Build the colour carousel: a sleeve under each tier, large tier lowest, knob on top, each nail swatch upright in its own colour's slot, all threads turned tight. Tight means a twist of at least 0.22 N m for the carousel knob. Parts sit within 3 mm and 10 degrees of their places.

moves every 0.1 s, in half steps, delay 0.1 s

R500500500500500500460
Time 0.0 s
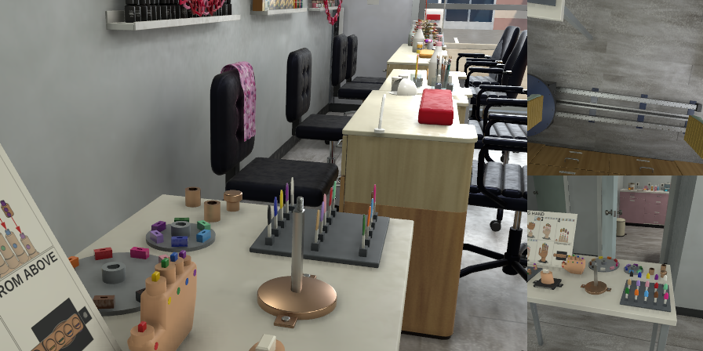C516 R624496539500600500527500596176e644366432

R482506496500496500460
R453516486500490500460
R422530478500482500460
R405544473500478500460
R397552471500476500460
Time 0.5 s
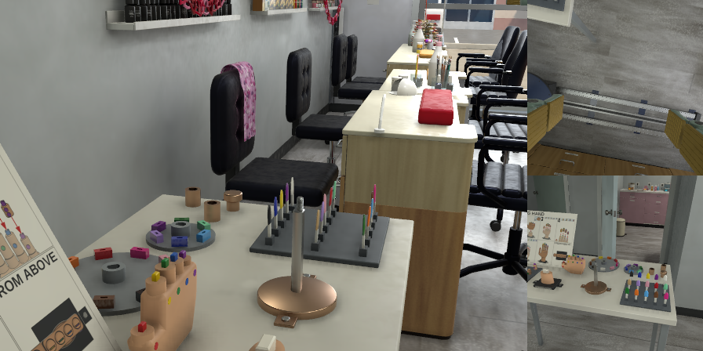C516 R613500536500600500518500598130e641366432

R396556470500476500460
R396554467500476503460
R395556469500476503460
R396554470500476503463
R396556470500474503500
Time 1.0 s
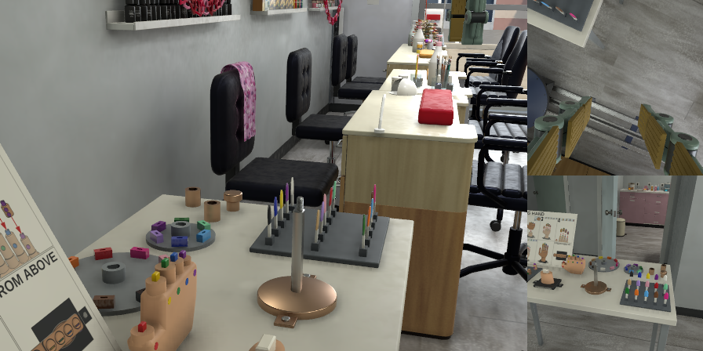C516 R586514528502600500497500600059e627370434

R396556470500474506500
R395554469500476506500
R395554469499476504500
R395554471500476503500
R395556471500476503500
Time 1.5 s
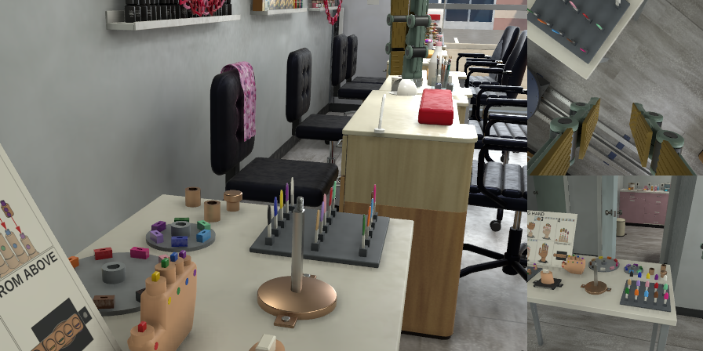C516 R559529520502600500475501597044e611376438

R396556470500476506500
R396556470500476506500
R396554470502476504500
R393554470500476503500
R396556470499476504500
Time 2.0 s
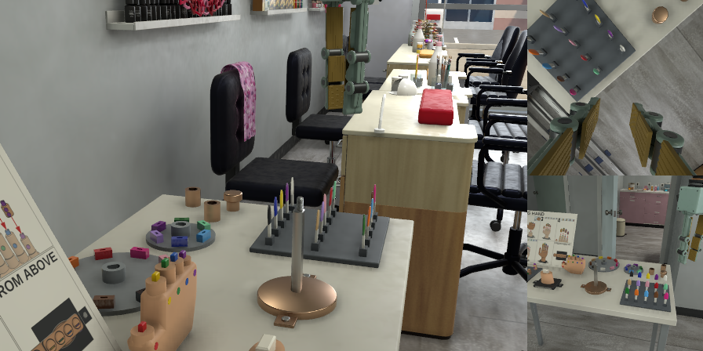C516 R532543512502600500454501589044e593386440

R396556473500474506500
R395556471500474506500
R393554470502476504500
R395556471502476504500
R396556470502476504500
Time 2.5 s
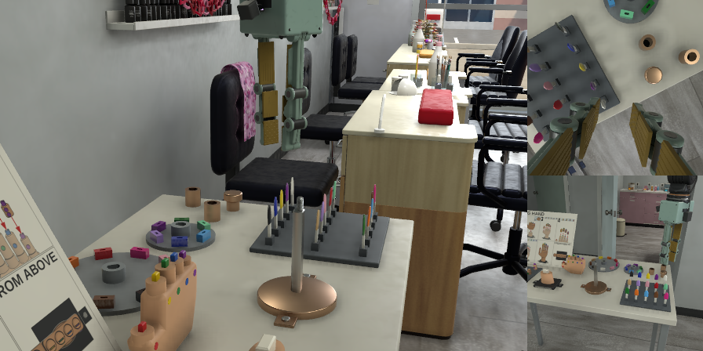C516 R505557505502600500436502577044e573399441

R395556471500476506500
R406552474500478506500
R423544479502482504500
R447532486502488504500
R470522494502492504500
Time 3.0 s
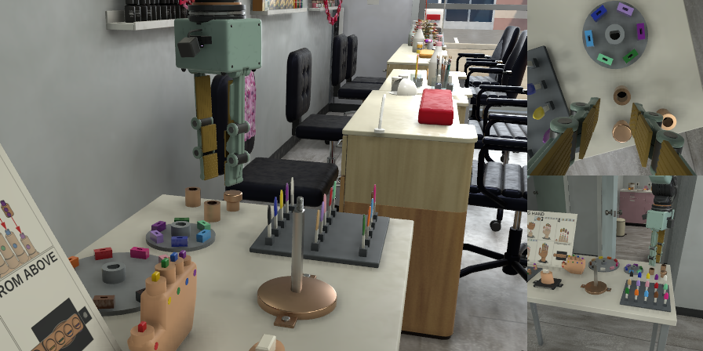C516 R482570498502600500423502563044e556413440

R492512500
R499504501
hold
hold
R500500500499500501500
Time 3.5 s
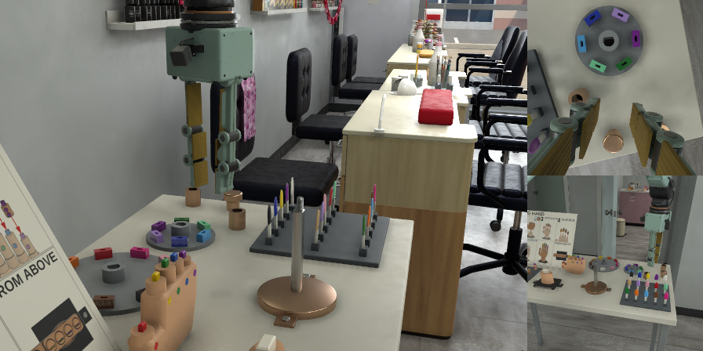C516 R480572497501600500421500561044e553416440

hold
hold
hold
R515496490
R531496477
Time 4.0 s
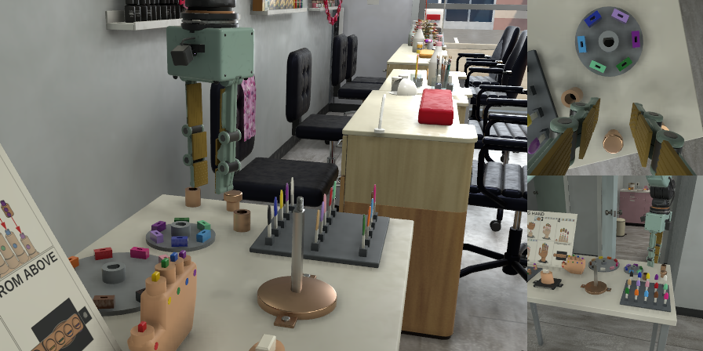C516 R480572497500600500421500561044e554416440

R546498464
R550508459
R547512462
R537512469
R521510481
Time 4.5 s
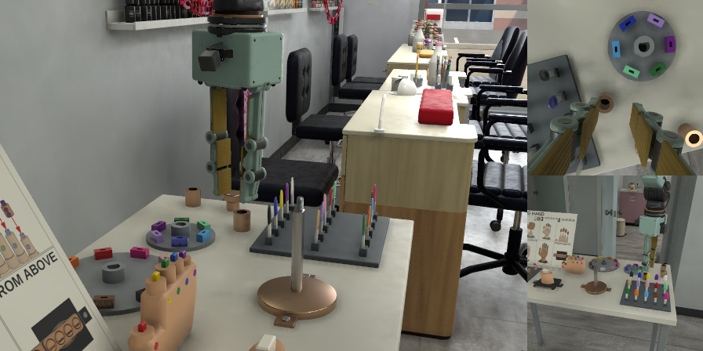C516 R491574488499600500421499561044e559408436

R510508490
R503506497
hold
hold
hold
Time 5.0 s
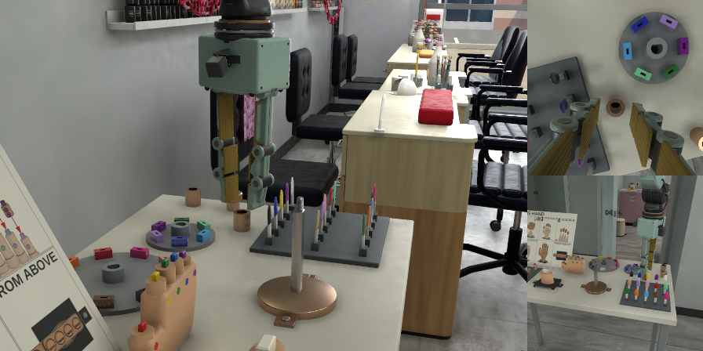C516 R493575486500600500421500561044e559407436

R497526500
R497550500
R497548500
R499520499501500501460
R500502497501500501460
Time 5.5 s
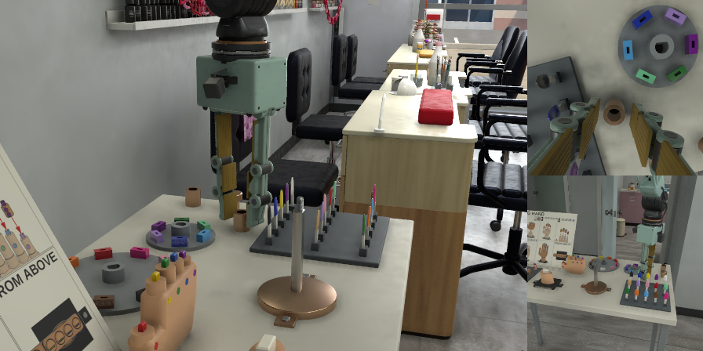C516 R493583487501600499421501561044e556411438

R500502500500500500460
R500500500500500500465
R500500500
hold
R500494500
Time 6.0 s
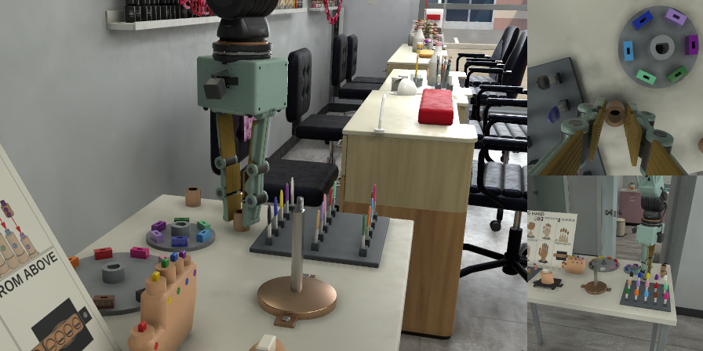C516 R493583486500600500421500561027e556411438

R500464500
R501430496
R508404480
R513398460
R522406433
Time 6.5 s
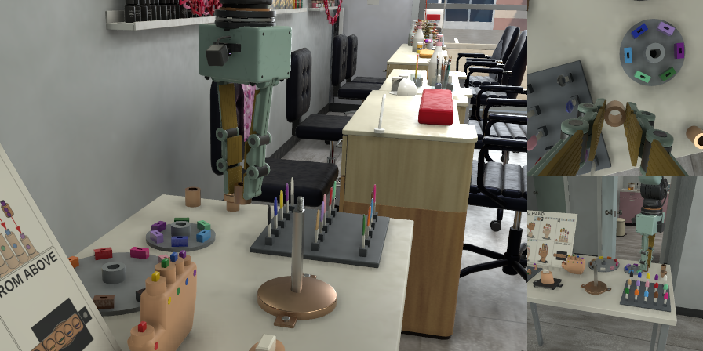C516 R494568484499600501421499561027e561403433

R528422413
R533442399
R536456390
R538468387
R538476385
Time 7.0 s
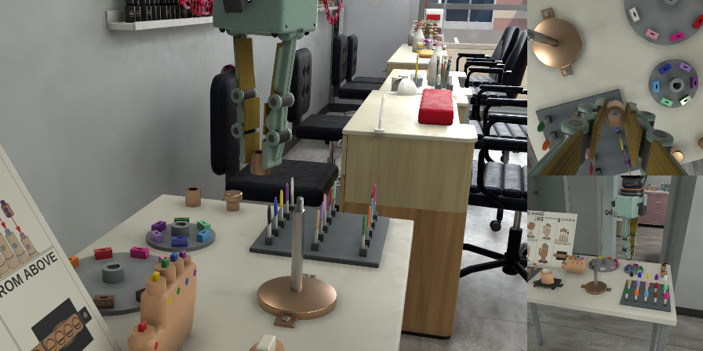C516 R501551460499600502421498562027e572385415

R538480385
R537480386
R533484402
R526490420
R517498450
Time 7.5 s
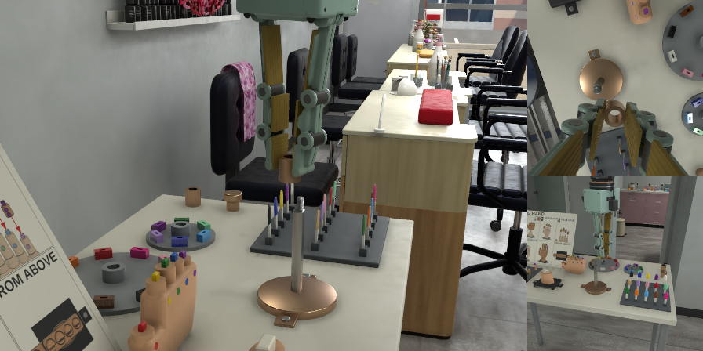C516 R510546432499600502421498561027e580373398

R511504474
R503506491
hold
hold
hold
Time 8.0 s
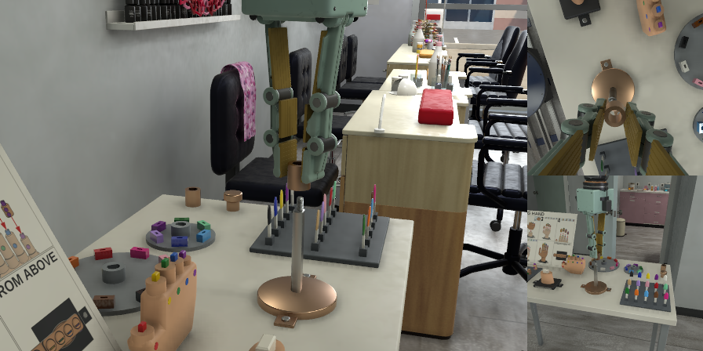C516 R512547427500600500421500561027e581372395

R503512494
R504524490
R501530490
R501528496
R501528499
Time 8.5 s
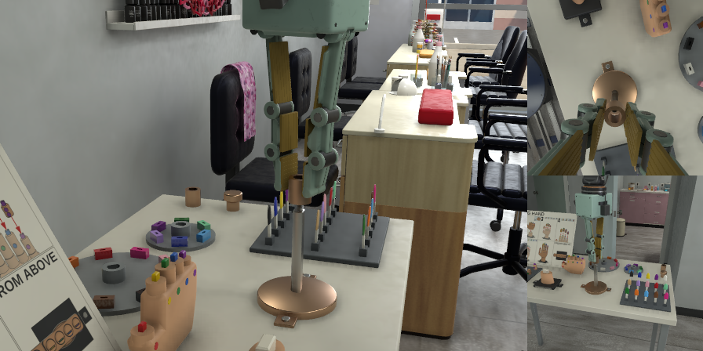C516 R512551426500600500421500561027e579373395

R500532500
R500546500
R500564500
R500574500
R500574500
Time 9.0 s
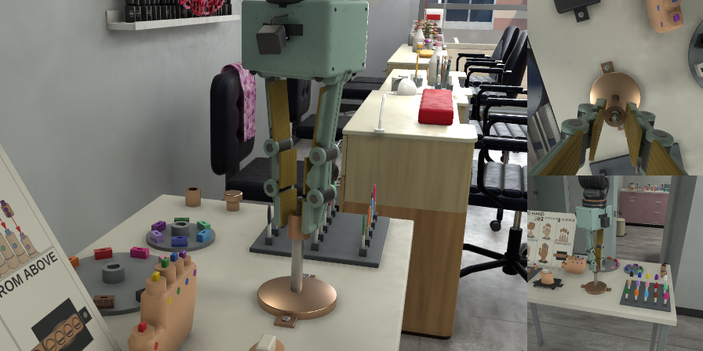C516 R512563426501600499421501561027e572379399

R499572501
R500568500
R500548500
R500524500
hold
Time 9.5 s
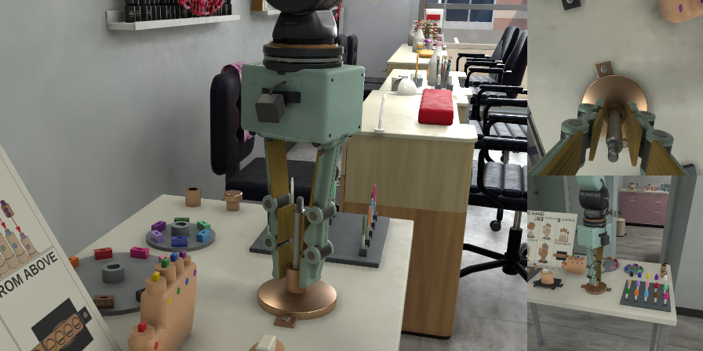C516 R512580426500600500421500561027e560389404

hold
R500502500500500500517
hold
hold
hold
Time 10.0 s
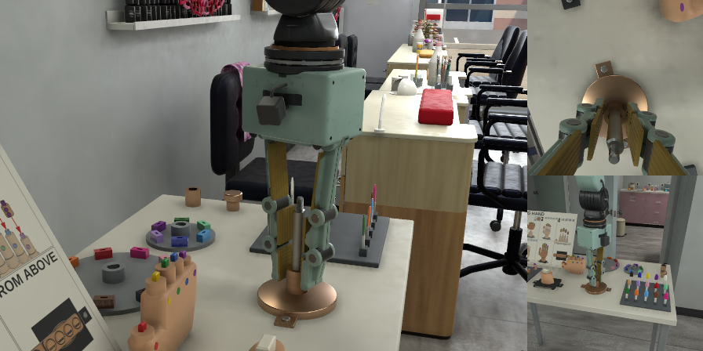C516 R512580426500600500421500561036e560389404

hold
hold
R500494500
R500466500
R500434500
R501404499500500500503
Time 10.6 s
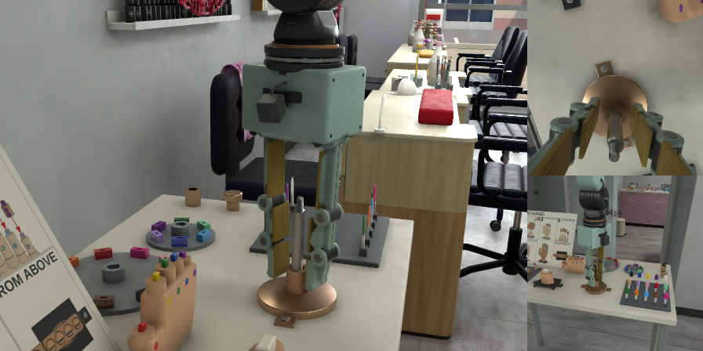C516 R512578426500600500421500561044e561388403

R500390500500498500500
R497384500
R490390502499494499500
R458434507500490497500
R424484513500488497500
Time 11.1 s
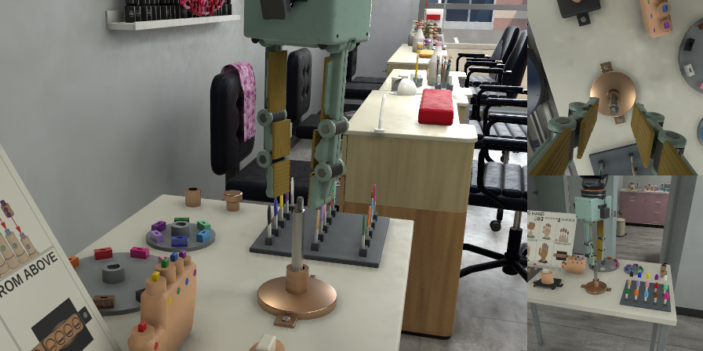C516 R512550426499600500420499560047e579373395

R399532517498488496500
R397550518499486499500
R397558518499486501500
R396562517500486503500
R396562517502486504500
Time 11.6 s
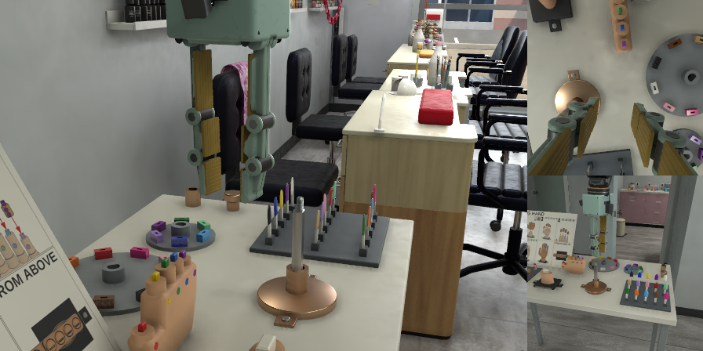C516 R489555430501600499413502550047e563385399

R397562515502486504500
R399560517502488504500
R399560517502488507500
R413554513502488507500
R431546512502490507500
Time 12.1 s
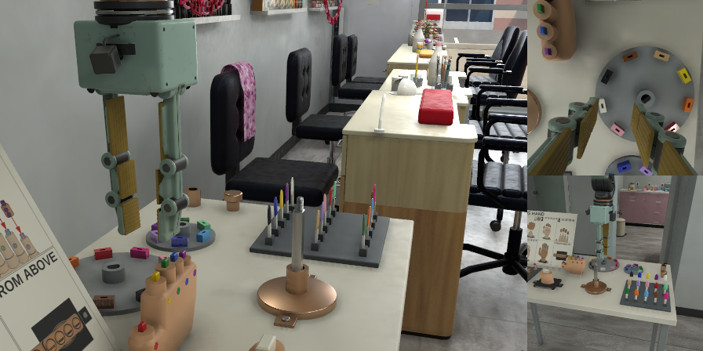C516 R463569434502600499408503540047e542405403

R458532507
R483522503502498504500
R496510502502498504500
hold
hold
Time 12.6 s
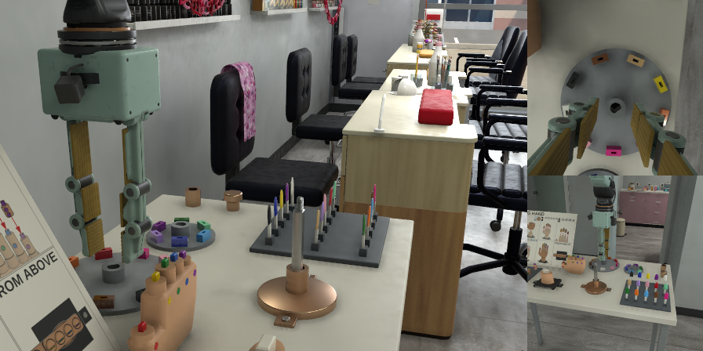C516 R453576435501600500406501535047e535414405

R500500500
R500506500
R500524500
R500540500
R500538500
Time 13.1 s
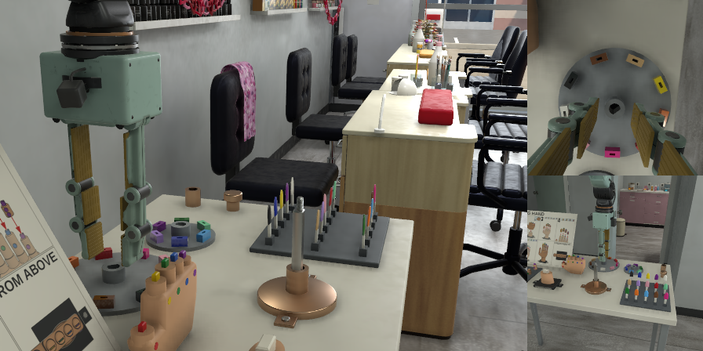C516 R453578436500600500406500535047e535415405

R500518500501500501460
R500502500501500501460
R500502500500500500460
R500502500
R501500499500500500463
